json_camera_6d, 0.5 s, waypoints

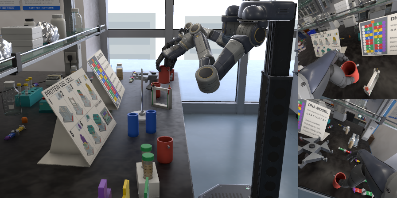R 153 -313 2343, -13 99 -2, -99 -13 10, 72, tips 15 3 124, 23 90 125, 6 90 125, -10 40 66, -22 39 60. L 78 -151 1639, -23 82 52, 90 -2 44, 47, tips 15 -15 125, 24 -78 125, 6 -76 125, -10 -43 56, -22 -42 51. Base. Camera 545, 0 -96 -28
{"right": {"position": [0.153, -0.313, 2.343], "rotation": [-0.092, -0.032, -0.995, -0.987, -0.132, 0.095], "gripper": 0.072, "thumb": [0.015, 0.003, 0.124], "index": [0.023, 0.090, 0.125], "middle": [0.006, 0.090, 0.125], "ring": [-0.010, 0.040, 0.066], "little": [-0.022, 0.039, 0.060]}, "left": {"position": [0.078, -0.151, 1.639], "rotation": [-0.376, -0.569, 0.731, 0.896, -0.025, 0.443], "gripper": 0.047, "thumb": [0.015, -0.015, 0.125], "index": [0.024, -0.078, 0.125], "middle": [0.006, -0.076, 0.125], "ring": [-0.010, -0.043, 0.056], "little": [-0.022, -0.042, 0.051]}, "base": [0.000, 0.000, 0.000]}

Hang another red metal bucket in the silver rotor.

{"right": {"position": [0.153, -0.281, 2.354], "rotation": [-0.090, -0.027, -0.996, -0.986, -0.140, 0.093], "gripper": 0.072, "thumb": [0.015, 0.003, 0.124], "index": [0.023, 0.091, 0.125], "middle": [0.006, 0.091, 0.125], "ring": [-0.010, 0.040, 0.066], "little": [-0.021, 0.039, 0.060]}, "left": {"position": [0.102, -0.216, 1.830], "rotation": [-0.136, -0.590, 0.796, 0.979, 0.045, 0.201], "gripper": 0.033, "thumb": [0.019, -0.060, 0.108], "index": [0.022, -0.053, 0.120], "middle": [0.005, -0.053, 0.117], "ring": [-0.010, -0.043, 0.056], "little": [-0.022, -0.042, 0.051]}, "base": [0.000, 0.000, 0.000]}
